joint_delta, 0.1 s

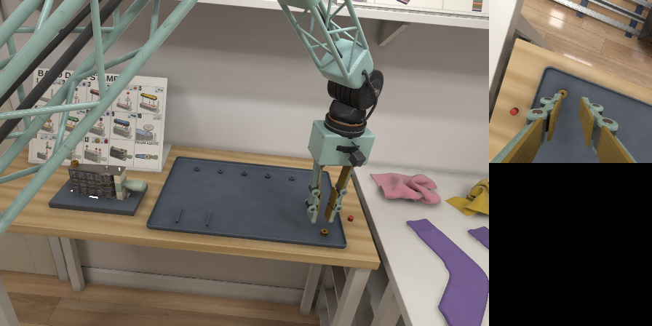R joints 45 43 90 1 48 -58, 635 -593 77, 0 2 -100, -22 97 2, 34. Torso joints 23. Base. Camera -104 -395 644, 86 1 -52, 6 -100 8

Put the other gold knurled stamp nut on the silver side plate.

R505508495489489486500 B500500500
